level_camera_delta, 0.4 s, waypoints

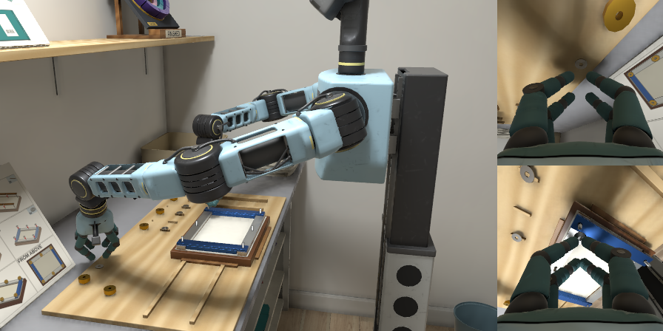R -111 493 1288, 2 100 -5, 95 0 30, 2, tips 19 -9 131, 19 9 131, -19 6 130, -19 -6 130. L -371 529 1047, -11 93 36, -95 0 -30, 16, tips 19 16 131, 19 -16 131, -19 -16 131, -19 16 131. Base. Camera 1403, 0 29 96, 100 0 0

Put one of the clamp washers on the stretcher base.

R497501508500500500498t500509496i500486493m500489494r500510495 L500500500500500500501t500501500m500500500r500499500 B500500500
